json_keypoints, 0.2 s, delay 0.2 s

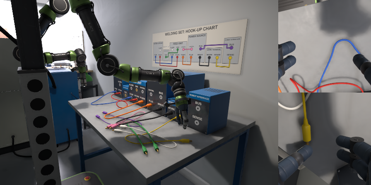R 477 -524 885, 14 -4 -99, 52 86 4, 34, tips 0 -26 145, 12 25 146, -12 25 147. L 230 290 1004, 5 -2 -100, 29 96 0, 84, tips 0 51 145, 12 -50 146, -12 -50 147. Base. Camera -149 -1044 1230, 55 80 -22, 82 -57 0
{"right": {"points": [460.7, -519.1, 1004.2, 463.1, -546.8, 884.3, 491.1, -500.5, 886.4], "thumb": [0.0, -26.3, 145.3], "index": [11.5, 24.7, 146.3], "middle": [-11.5, 25.1, 146.7]}, "left": {"points": [223.4, 292.0, 1123.5, 244.7, 339.8, 1003.6, 214.3, 240.1, 1003.8], "thumb": [0.0, 51.3, 145.4], "index": [11.5, -50.0, 146.5], "middle": [-11.5, -50.2, 146.8]}, "base": [0.0, 0.0, 0.000]}

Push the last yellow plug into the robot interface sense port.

{"right": {"points": [440.2, -547.8, 989.8, 439.9, -576.1, 870.1, 473.2, -533.7, 872.1], "thumb": [0.0, -26.0, 146.0], "index": [11.5, 24.8, 146.2], "middle": [-11.5, 25.2, 146.7]}, "left": {"points": [222.9, 291.9, 1123.6, 244.3, 340.1, 1003.7, 213.7, 239.6, 1003.9], "thumb": [0.0, 52.3, 145.0], "index": [11.5, -50.3, 146.4], "middle": [-11.5, -50.8, 147.0]}}
